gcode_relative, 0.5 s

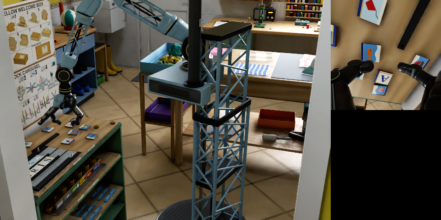R 599 381 60, 6 4 -100, 82 57 7, 49, tips 0 -37 158, 30 125 157, 0 35 160, -30 124 157. Base. Camera -979 1643 978, 55 -74 -40, -80 -59 -1

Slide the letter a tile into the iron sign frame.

G91 G1 X36.8 Y-58.0 Z-3.2 A-0.4 B0.2 C-16.3 S49.0
